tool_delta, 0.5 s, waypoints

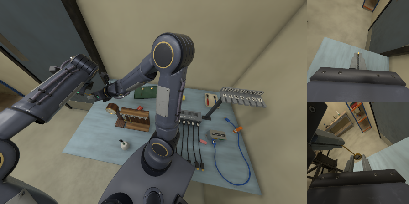R -354 453 381, -91 41 9, 29 45 85, 23. L -386 390 369, -62 76 20, 2 -23 97, 2. Base. Head -53 53. Camera 740, 0 80 60, 100 0 0

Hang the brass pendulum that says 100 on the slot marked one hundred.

R500500500500500500517 L500500500500500501498 B500500500 E500500
